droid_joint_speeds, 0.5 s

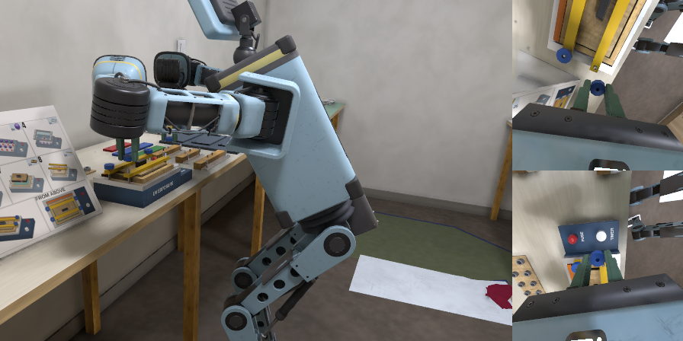R joints 127 22 -84 121 -80 95 -165, 367 -43 945, -1 -2 -100, -100 9 1, 26. L joints 129 52 -86 127 100 -95 163, 402 207 946, 0 0 -100, -100 5 0, 26. Torso joints 357. Base. Camera -10 1227 1250, 7 -95 -29, -99 -9 6

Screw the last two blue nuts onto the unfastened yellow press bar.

[-0.03, -0.23, -0.03, -0.17, -0.06, -0.03, -0.01, 0.84, -0.03, -0.13, -0.04, -0.07, -0.06, 0.05, 0.05, 0.84, -0.001, 0.000, 0.000, 0.000]
